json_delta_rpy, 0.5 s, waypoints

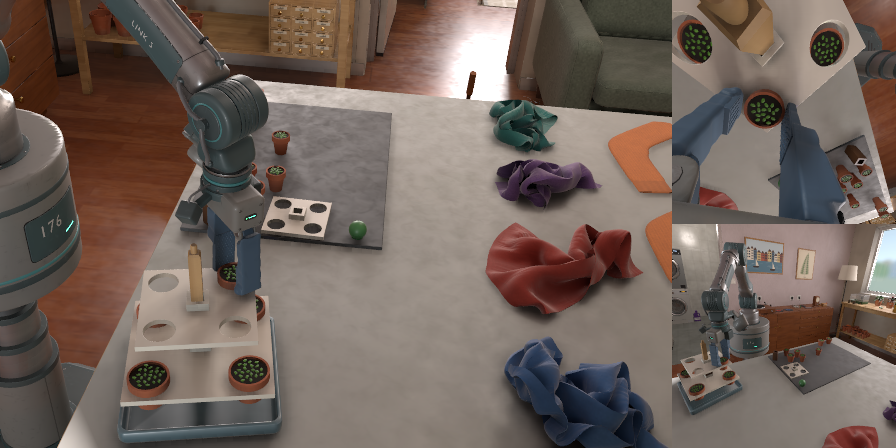R 600 -191 1013, -7 4 -100, -80 59 8, 50. Base. Camera 960 -966 1679, -21 79 -57, 96 29 5

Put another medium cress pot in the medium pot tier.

{"arm": {"position": {"x": -1.1, "y": 1.5, "z": 15.1}, "rotation": {"roll": 0.0, "pitch": -0.1, "yaw": 0.0}, "grip": 0.64}}
